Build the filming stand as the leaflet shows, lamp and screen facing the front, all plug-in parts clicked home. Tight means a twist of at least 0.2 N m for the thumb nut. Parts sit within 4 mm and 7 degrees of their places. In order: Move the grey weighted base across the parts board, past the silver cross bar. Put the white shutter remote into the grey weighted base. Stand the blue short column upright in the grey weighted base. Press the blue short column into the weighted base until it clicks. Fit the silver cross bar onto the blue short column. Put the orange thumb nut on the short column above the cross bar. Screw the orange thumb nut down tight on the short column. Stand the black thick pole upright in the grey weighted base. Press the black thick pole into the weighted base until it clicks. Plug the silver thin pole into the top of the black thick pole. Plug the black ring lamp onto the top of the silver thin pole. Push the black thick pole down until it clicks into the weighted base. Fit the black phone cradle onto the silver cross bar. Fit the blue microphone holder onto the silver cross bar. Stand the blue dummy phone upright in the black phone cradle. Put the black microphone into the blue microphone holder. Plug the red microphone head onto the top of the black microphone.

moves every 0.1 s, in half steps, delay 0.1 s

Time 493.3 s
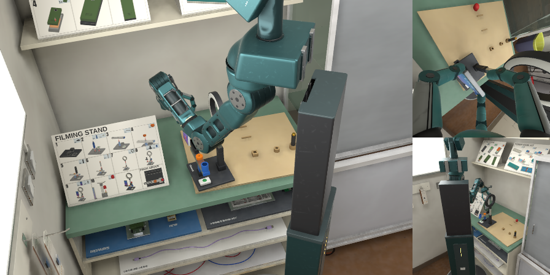C539 R461772618554582519569470434056t500456653i518510647m461522652e482748551

R502504499m524491494
R500500500500500500500m524491494
Rm524491494
Rm524491493
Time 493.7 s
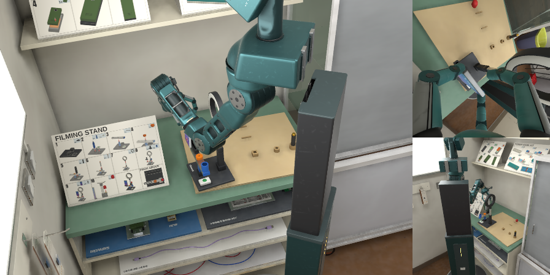C539 R462774618554582518567471432056t500456653i518510647m461522652e482749551

Rm524491493
Rm524491494
Rm524491494
Rm524491494
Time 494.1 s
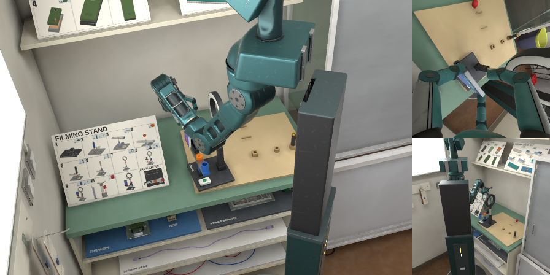C539 R462774618554582518567471432056t500456653i518510647m461522652e482749551

Rm524491494
R500500500502500499500m524491494
R503502500502500496500m524491493
R507506502502500493500m524491493
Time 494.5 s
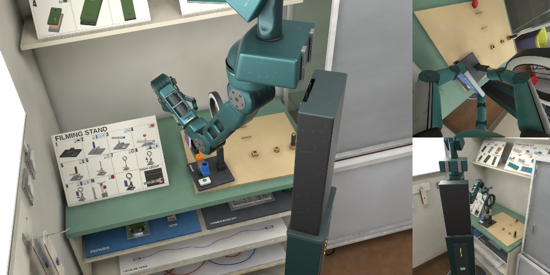C539 R462774618554582519567471432056t500456653i518510647m461522652e482749551

R510508502502498490500m524491494
R511508501504498489500m524491494
R510508499505498488500m524491494
R507506502505498490500m524491493
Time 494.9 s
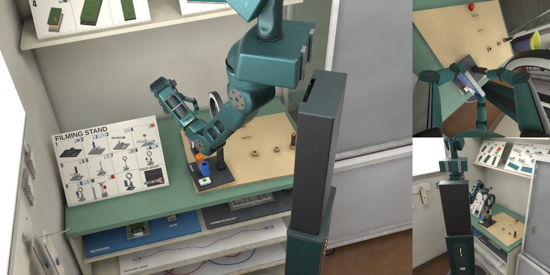C539 R464775618559578521566468432056t500456653i518510647m461522652e483750550

R504504502m524491493
R503500500500500497500m524491494
Rm524491494
Rm524491494
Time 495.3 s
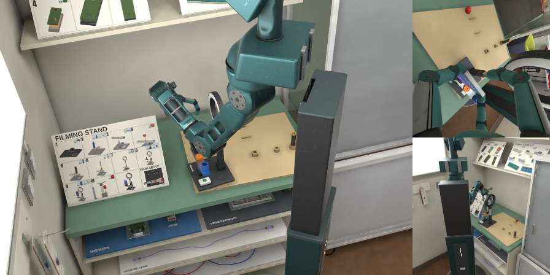C539 R465777619563575523565466431056t500456653i518510647m461522652e483750549

Rm524491493
Rm524491493
Rm524491494
R500500500m524491494
Rm524492493
Rm524492493
R501498502m524492494
R501498504497500500500m524492494
R499498508493500498500m524492494
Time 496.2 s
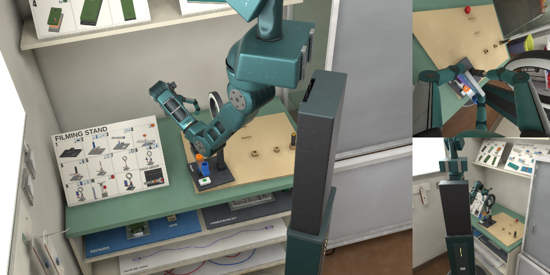C539 R465776619563574522564466431056t500456653i518510647m461522652e483750549

R496498511489502496500m524492494
R496500511489502496500m524492494
R497502508492500499500m524492494
R498504504m524492494
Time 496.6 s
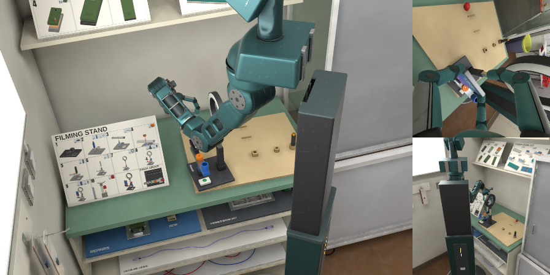C539 R465776621565574517563461433056t500456653i518510647m461522652e481747553

R498506501m524492494
R500506500500500500500m525492494
Rm525492494
Rm525492494
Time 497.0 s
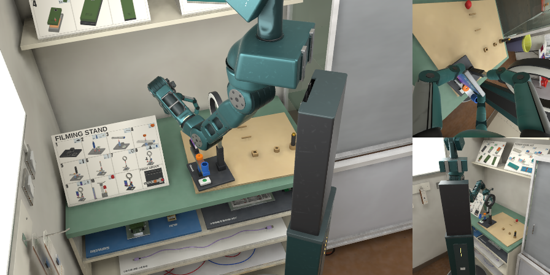C539 R464778621565575516563459434056t500456653i518510647m461522652e480747553

R500500503m525492493
R498500504m525492493
R498500504m525492493
R498500504m525492494
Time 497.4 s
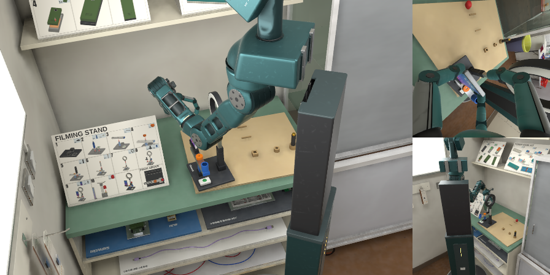C539 R464778622565574516563459434056t500456653i518510647m461522652e480746554

R498498504m525492494
R498498501m525492494
R502500499m525492493
R503500495504500502500m525492493
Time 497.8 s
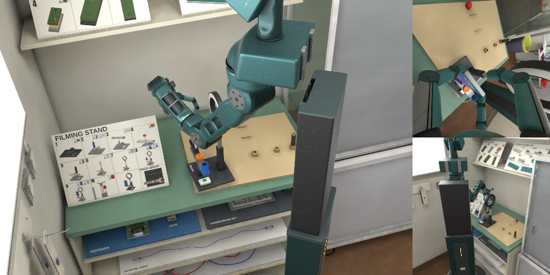C539 R464778622565574516563459434056t500456653i518510647m461522652e480746554

R503502492508500503500m525492494
R502502487510500502500m525492494
R502502487510500502500m525492494
R504504489508500503500m525492494
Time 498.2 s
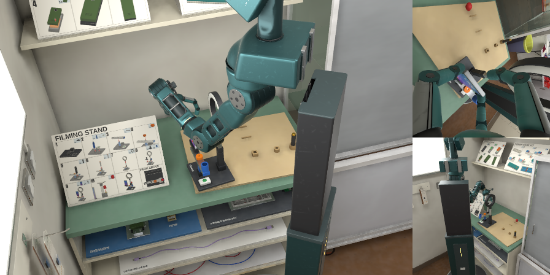C539 R465778621564575519564463433056t500456653i518510647m461522652e481748552

R502504490507500502500m525492493
R502504493m525492493
R502504496m525492494
Rm525492494
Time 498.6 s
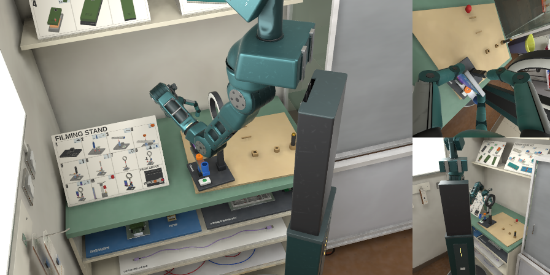C539 R465779619563575522564467431056t500456653i518510647m461522652e483751548

R500502497m525492493
Rm525492493
Rm525492493
Rm525492494
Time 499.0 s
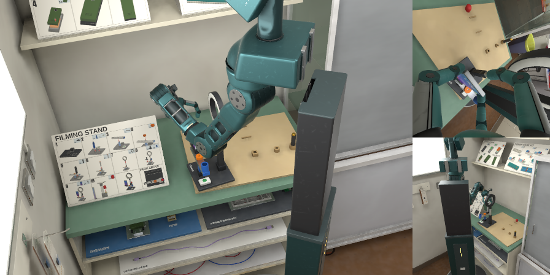C539 R465780619563574522564467431056t500456653i518510647m461522652e483751548

Rm525492494
Rm525492493
R501502502500500503500m525492493
R503504500498500504500m525492493
R503506500500500506500m525492493
R503508500498500504500m525493493
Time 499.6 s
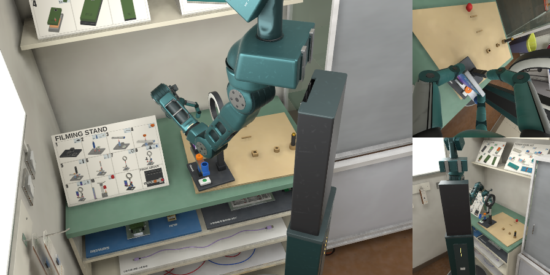C539 R465780619562576522565467431056t500456653i518510647m461522652e484751548

R502508499498500504500m525493493
R500504500m525493494
R500504500m525493494
Rm525493494
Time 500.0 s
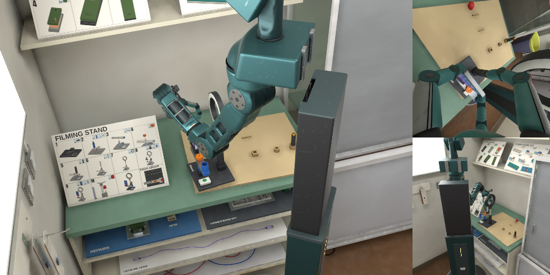C539 R466781619560577521565469431056t500456653i518510647m461522652e485752548

Rm525493494
Rm525493494
Rm525493494
Rm525493494
Rm525493494
Rm525493494
Rt500513497m518493496
Rt500504499m507498499
Rt500499500m499500500
Rt500499500i501501500
Rt500499500i502501500m499501500
Rt500498500i503502500m498501500
R500502500t500495500i508505502m495503500
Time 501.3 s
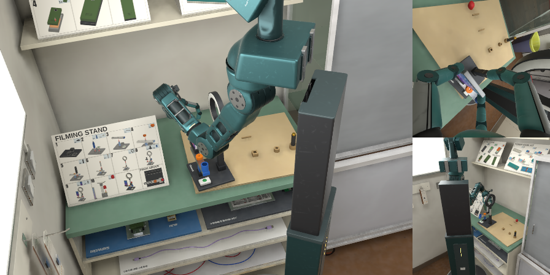C539 R466782619560577521565469431060t500454653i519511647m460523652e485752548

Rt500489500i520511504m490506500
Rt500493500i522513504m493504500
Rt500498500i517510503m498501500
Rt500502500i510506501m502499500
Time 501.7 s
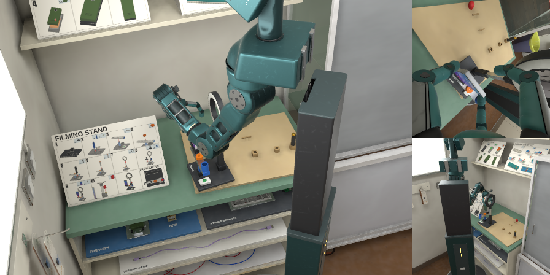C539 R466782619560577521565468431084t500445653i535520651m452528652e485752548

Rm503498501
Rm502499500
R500498500t500501500
hold
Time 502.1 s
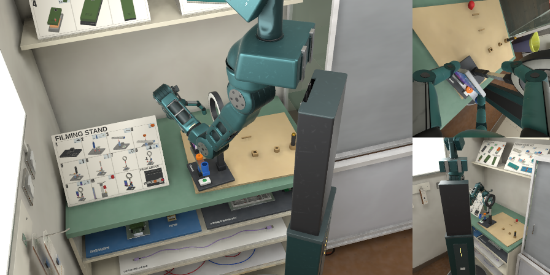C539 R466782619560577521565468431089t500447653i545526652m454527653e485752548

hold
hold
R500498500
R500496500
R500490500
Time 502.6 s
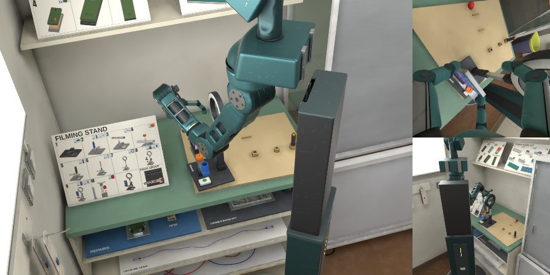C539 R466782619560577521565468431088t500447653i545526652m454526652e485752548

R498482501
R498466513503498503500
R495452525504496505500t500503499i497499500m503498500
R495440546506494510500t500508499i493496500m507496500
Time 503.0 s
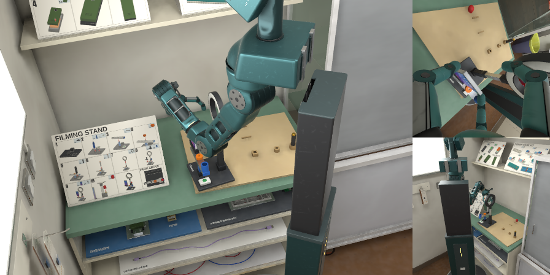C539 R465777621558578523566470432088t500447653i545526652m454526652e484751549

R495432565509492516500t500512500i489494500m511494500
R508428577510490521500t500512500i490494500m499500500
R524428577511490522500t500511500i490494500
R548434572514490525500t500511500i490494500
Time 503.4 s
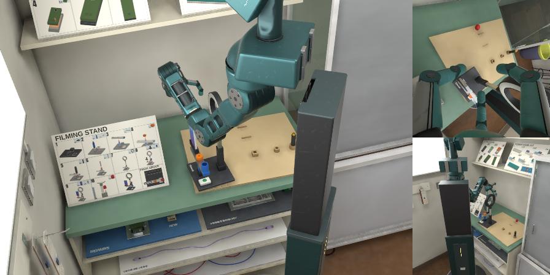C539 R465763634548582530573482434067t500461652i535520652m460523652e483746557

R567446563514492525500t500511500i490494500
R587462552511492522500t500501500i499499500m503498500
R597478543508492519500t500504499i494496498m513493499
R604502532505494515500t500504500i497498500m504498500
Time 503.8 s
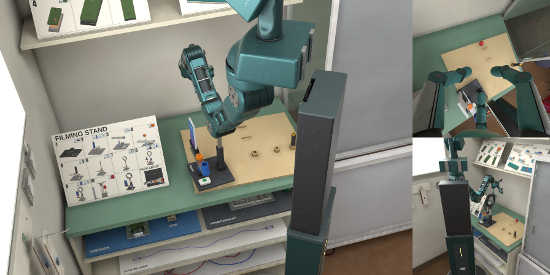C539 R479753647531586540579500438056t500469652i526515652m458524652e493744565

R605520524499494511500t500504500m505497500
R602538515497494508500t500503501i498499501m506496501
R599552508494494505500m510494500
R592566500490494501500m510494500
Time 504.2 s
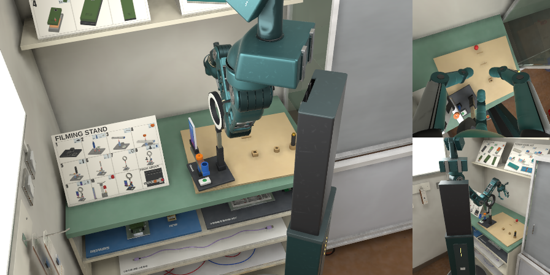C539 R500758651523589541581506442043t500474652i522513652m467519653e507747566

R587570494489494499500t500501500i499499500m505497500
R583574489487494498500t500507498i491495497m507496498
R584574484487494498500t500499500i501500500m502499500
R585574480486496496500t500499500i501500500
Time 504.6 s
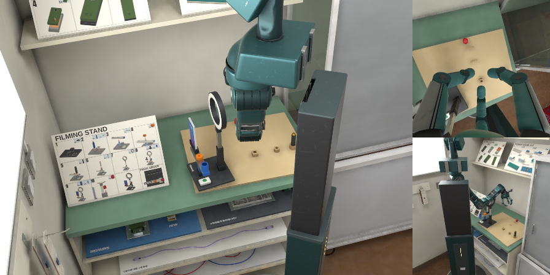C539 R518773650522591534584501445030t500478652i518510651m476514652e517750562

R585570480488496495500t500496501i504503502m502499501
R586570477489496493500i502501501
R587568478490496495500
R587568478490498495500
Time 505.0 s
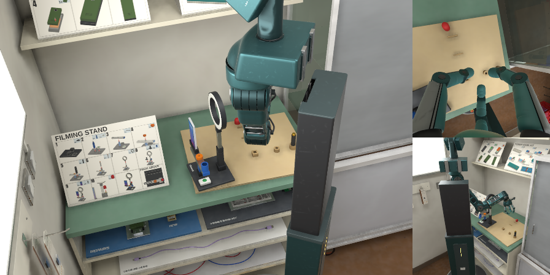C539 R536787646524593527585493448034t500475653i521512653m478513653e524751559

R589568481491498492500
R588568483489498491500
R586568484488498492500
R582566482489498493500
